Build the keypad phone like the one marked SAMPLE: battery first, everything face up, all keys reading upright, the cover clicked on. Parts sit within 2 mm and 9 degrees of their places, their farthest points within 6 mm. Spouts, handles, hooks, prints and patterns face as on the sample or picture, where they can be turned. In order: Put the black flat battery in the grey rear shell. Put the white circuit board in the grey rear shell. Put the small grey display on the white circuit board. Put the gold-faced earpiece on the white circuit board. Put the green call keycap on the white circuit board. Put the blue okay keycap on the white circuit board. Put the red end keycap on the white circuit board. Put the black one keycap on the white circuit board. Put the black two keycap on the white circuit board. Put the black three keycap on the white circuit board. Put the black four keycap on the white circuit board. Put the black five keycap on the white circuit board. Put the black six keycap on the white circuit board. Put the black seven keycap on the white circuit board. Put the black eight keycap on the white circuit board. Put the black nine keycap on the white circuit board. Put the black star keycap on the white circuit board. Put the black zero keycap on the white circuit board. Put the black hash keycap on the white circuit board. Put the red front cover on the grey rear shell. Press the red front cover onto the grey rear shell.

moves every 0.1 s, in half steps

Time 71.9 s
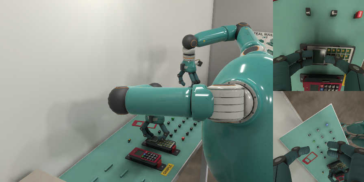C523 R559646594500600500551500414040t500471629i512528630m488528630e630582619 L513683534500600500585500448026t500522629i512479631m488479630e482604469

L500502500
L502502499
L502504499501500502500
L500506500
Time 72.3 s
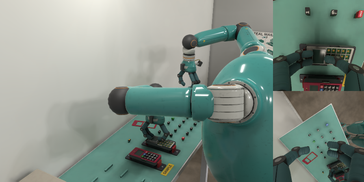C523 R559647594500600500551500414040t500471629i512528630m488528630e630582619 L513683534499600501585501448026t500522629i512479631m488479630e482605469

hold
L500502500
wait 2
Lt500498499i500501500m500501499
Lt500499500i500501500m500501500
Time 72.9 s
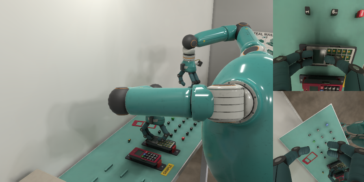C523 R559646594500600500551500414040t500471629i512528630m488528630e630582619 L513684534499600501585501448026t500522629i512479631m488479630e482605469

Lt500502500i500498500m500498500
Lt500503500i500497500m500497500
Lt500504500i500496500
Lt500502500m500498500
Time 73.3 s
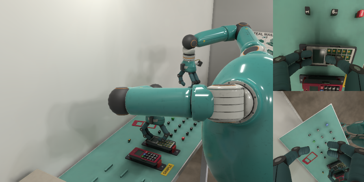C523 R559647594500600500551500414040t500471629i512528630m488528630e630582619 L513684534499600501585501448030t500524630i512477631m488477630e482605469

hold
Lm500499500
L500498500
L498494501
L485488504
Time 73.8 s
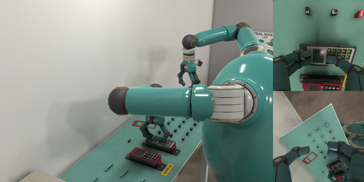C523 R559647594500600500551500414040t500471629i512528630m488528630e630582619 L513683534499600501585501448033t500526629i512475631m488476631e482605469

L463486511
L436490521t500491500i500509500m500508500
L407496530499500498500t500498500i500501500m500501500
L397508533t500497499i500502499m500502499
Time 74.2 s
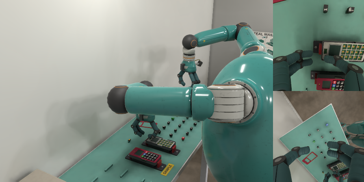C523 R559646594500600500551500414040t500471629i512528630m488528630e630582619 L503681537500600501585501447025t500521630i512479631m488479631e481603468

L405522530500502500500t500498500i500505500m500505500
L431530522i500505500m500505500
L460532513t500497500i500505500m500505500
L484524505t500497500i500504500m500504500
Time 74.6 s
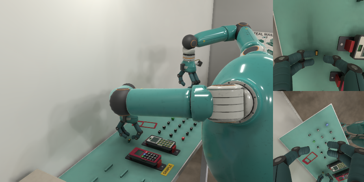C523 R559647594500600500551500414040t500471629i512528630m488528630e630582619 L484687543501600500585500447019t500519629i512483631m488483630e483607471

L497512502t500497500
Lt500501500i500501500m500501500
L500502500t500499499i500502499m500502499
Lt500498500i500501500m500501500
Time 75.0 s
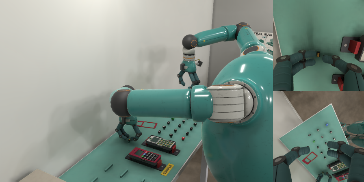C523 R559646594500600500551500414040t500471629i512528630m488528630e630582619 L484688543500600500585500447015t500518629i512486630m488486630e484608472

Lt500498500i500501500m500501500
Lt500497499i500502499m500502499
Lt500499500i500499500m500499500
hold
Lm500499501
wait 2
L500502500
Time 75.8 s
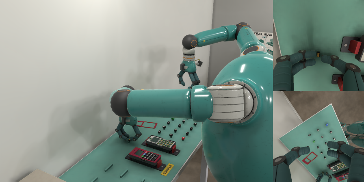C523 R559647594500600500551500414040t500471629i512528630m488528630e630582619 L483688543500600500585500447012t500515629i512486630m488486631e483608472

L500504500
L500506500
L500506500
hold
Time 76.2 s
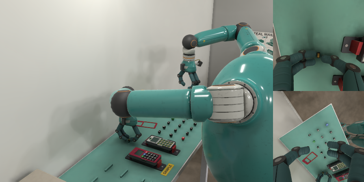C523 R559647594500600500551500414040t500471629i512528630m488528630e630582619 L483689543500600500585500447012t500515629i512486630m488486631e484609472

hold
Lt500496500i500504500m500504500
Lt500495500i500505500m500505500
Lm500505500
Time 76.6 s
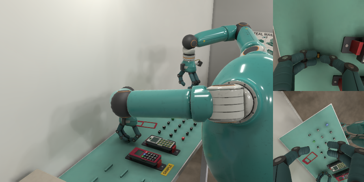C523 R559646594500600500551500414040t500471629i512528630m488528630e630582619 L483690543500600500585500447004t500511629i512489630m488490631e484609472

Lt500496500i500505500m500505500
Lt500497500i500505500m500505500
Lt500501500i500501500m500502500
Lt500500499i500501499m500500499
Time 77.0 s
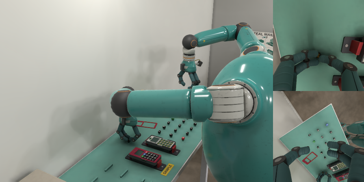C523 R559646594500600500551500414040t500471629i512528630m488528630e630582619 L483689543500600500585500447000t500510630i512491631m488494631e484609472

L500494500
L504482499t500498499i500502499m500501500
L521462494500496500500m500501500
L543452487499492498500
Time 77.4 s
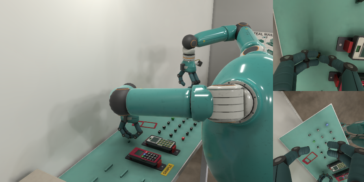C523 R559647594500600500551500414040t500471629i512528630m488528630e630582619 L485685543500600500585500448000t500510629i512491631m488494630e483606471

L570462479499488498500
L589480472498484501500
L585498473498484501500
L567508479500488500500
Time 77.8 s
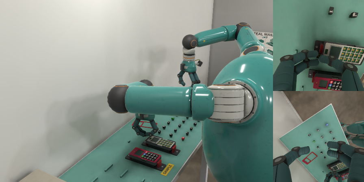C523 R559647594500600500551500414040t500471629i512528630m488528630e630582619 L504680537499600500591501458000t500510629i512491631m488494630e481603469

L539514488499494498500
L516512495499496498500
L504506499
hold
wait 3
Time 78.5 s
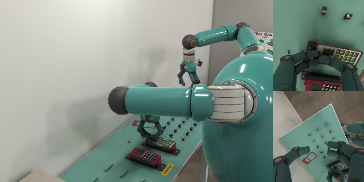C523 R559646594500600500551500414040t500471629i512528630m488528630e630582619 L508682536500600500592500460000t500510629i512491631m488494630e482604469

L500502500
L500504500
L500506500
L500506500500498500500
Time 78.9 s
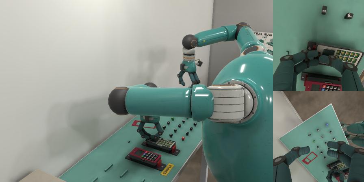C523 R559646594500600500551500414040t500471629i512528630m488528630e630582619 L508683536500600500592500460000t500510629i512491631m488494630e482605469

hold
L500502500
hold
hold
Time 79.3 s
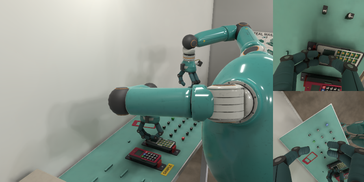C523 R559646594500600500551500414040t500471629i512528630m488528630e630582619 L508683536500600500592500461000t500510630i512491631m488494630e482605469

Lt500499500
Li500501500
Lt500501500i500499500m500499500
Lt500502500i500497500m500497500
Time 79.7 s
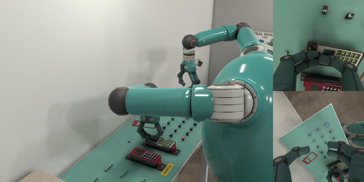C523 R559647594500600500551500414040t500471629i512528630m488528630e630582619 L508683536500600500592500461000t500510630i512491631m488494630e482605469

Lt500504500i500496500m500496500
Lt500505500i500495500m500495500
Lt500505500i500495501
Li500497500
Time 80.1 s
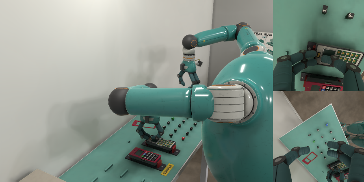C523 R559647594500600500551500414040t500471629i512528630m488528630e630582619 L508684536500600500592500461011t500516630i512486631m488489630e482605469

hold
Lt500499500
Rt500504500i500496500m500496500
R498502501500494500500t500512500i500488500m500488500 L500496500
R496508501500486500500i500488500m500488500 L499492498
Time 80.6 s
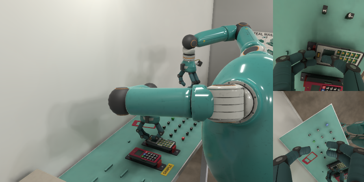C523 R559647594500600500552500415031t500475629i512524631m488524631e630582619 L508683536500600500592500461011t500515630i512485630m488488630e482605469

R489520498500466500500t500509500i500493500m500493500 L496480491i500501500m500498500
R483532498500442500500t500505500i500495500m500495500 L491466479
R479542499500420500500t500498498i500496498m500496498 L480454450
R474552499501404502500t500497500i500498500m500498500 L471446422
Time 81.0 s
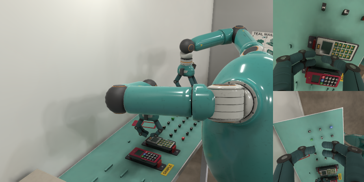C523 R557652594501600500576500435014t500484629i512516631m488516631e625587620 L506678533500600500592500461011t500515630i512486630m488487630e479600463

R470554497501398502500t500500499i500498499m500498499e466530505 L461442396m500499500
R470554497501398502500t500509496i500493497m500493497e465528504 L456442380e482446371
R469554499501398502500t500502500i500499500m500499500e467532503 L454444374e495446361
R472554499501396502500t500506498i500495499m500495499e467534500 L454446374e509450357
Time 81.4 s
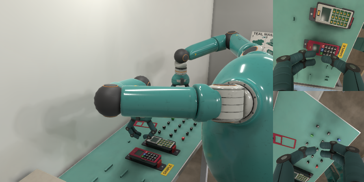C523 R550664594501600500600499506007t500486627i512511628m488511628e618594621 L498665509499600500592501461012t500515630i512486630m488486630e475589436

R472556499501398502500t500498502i500503502m500503502e469534499 L457462377e524460363
R472554499501402502500t500498502e470532497 L458472386499500498500
R479556499501420502500e473530498 L467484410
R484554499500442500500i500502501m500502501 L477496437
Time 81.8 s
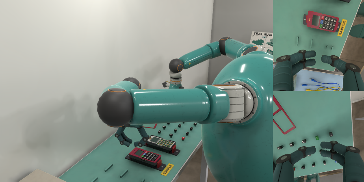C523 R544678593501600500565500576010t500485629i512513630m488513630e611601620 L488657481500600500592500461012t500515630i512486630m488486630e482582409

R491546502500466500500 L489500468
R496536501501486502500 L494498489
R500526500501496502500 L499500498
R500512500
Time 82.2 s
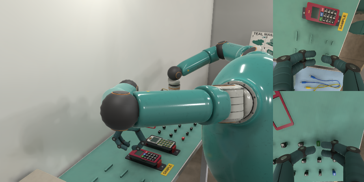C523 R543686594500600500552499585012t500485629i512514631m488514631e609606620 L486657477500600500592500461012t500515630i512486630m488486630e484582404

hold
hold
R500500500
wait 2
R502502499
R502504499
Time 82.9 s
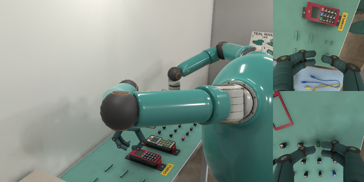C523 R543686594500600500552500585012t500485629i512514631m488514631e609606620 L486657477500600500592500461012t500515630i512486630m488486630e484582405

R502512499500502500500
R502516499
R502516499
R500510500
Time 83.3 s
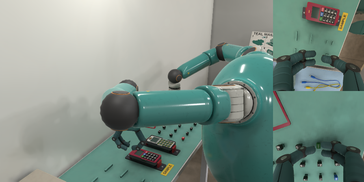C523 R543689593500600500553500585012t500485629i512514631m488514631e609608620 L486657477500600500592500461012t500515630i512486630m488486630e484582405

hold
Rt500505500i500496500m500496500
Rt500506500i500495500m500495500
Ri500495500m500495500
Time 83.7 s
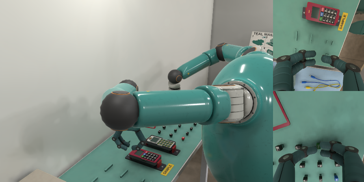C523 R543690593500600500553500585004t500489630i512511631m488510631e609608619 L486657477500600500592500461012t500515630i512486630m488486630e484582405

Rt500504500i500495500m500495500
Rt500499500i500500499m500495500
R500502500t500500498i500498498m500500499
R500500500t500501498m500501499
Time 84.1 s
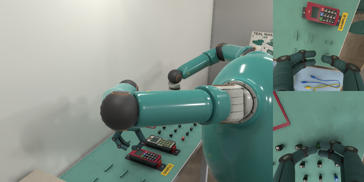C523 R543690593500600500553500585002t500489629i512510631m488507630e609608619 L486657477500600500592500461012t500515630i512486630m488486630e484582405

R500492500t500502499i500497499m500500499
R499480498500498500500
R495464484500488500500
R488450464500476500500
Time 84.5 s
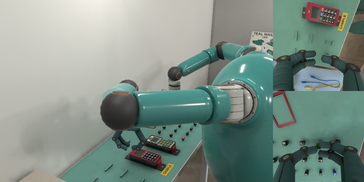C523 R542684591500600500548500588002t500489630i512510631m488506630e609606620 L486657477500600500592500461012t500515630i512486630m488486630e484582405

R475456431500458500500
R464472404500440500500
R458488386500426500500
R455496378500420500500e394516463
